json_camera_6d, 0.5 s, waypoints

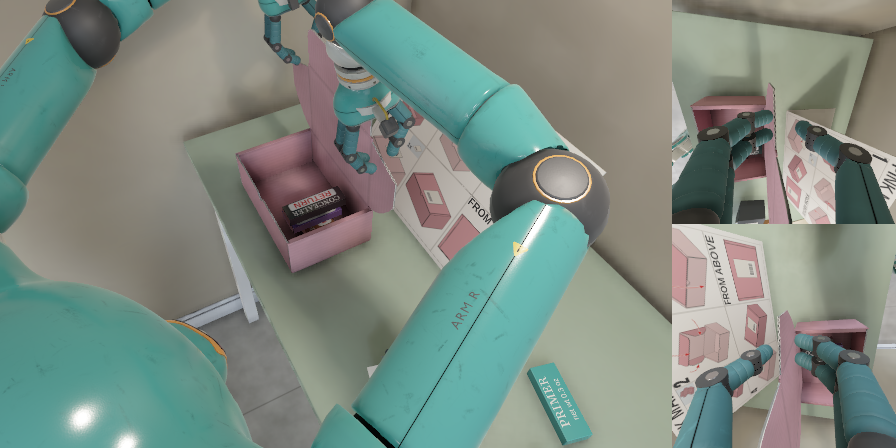R 63 -102 751, 21 55 81, -89 45 -7, 24, tips 0 -21 145, 12 20 147, -12 19 147. L -61 -315 930, 21 54 81, 86 -50 10, 24, tips 0 21 146, 12 -20 146, -12 -20 146. Base. Camera 763, -1 -64 -77
{"right": {"position": [0.063, -0.102, 0.751], "rotation": [0.402, 0.702, -0.588, -0.891, 0.448, -0.075], "gripper": 0.024, "thumb": [0.000, -0.021, 0.145], "index": [0.012, 0.020, 0.147], "middle": [-0.012, 0.019, 0.147]}, "left": {"position": [-0.061, -0.315, 0.930], "rotation": [-0.459, -0.677, 0.575, 0.862, -0.496, 0.104], "gripper": 0.024, "thumb": [0.000, 0.021, 0.146], "index": [0.012, -0.020, 0.146], "middle": [-0.012, -0.020, 0.146]}, "base": [0.000, 0.000, 0.000]}

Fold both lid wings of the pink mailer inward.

{"right": {"position": [0.070, -0.105, 0.753], "rotation": [0.458, 0.679, -0.573, -0.863, 0.494, -0.103], "gripper": 0.024, "thumb": [0.000, -0.022, 0.145], "index": [0.012, 0.020, 0.147], "middle": [-0.012, 0.020, 0.147]}, "left": {"position": [-0.061, -0.315, 0.930], "rotation": [-0.459, -0.677, 0.575, 0.862, -0.496, 0.104], "gripper": 0.024, "thumb": [0.000, 0.021, 0.146], "index": [0.012, -0.020, 0.146], "middle": [-0.012, -0.020, 0.146]}, "base": [0.000, 0.000, 0.000]}
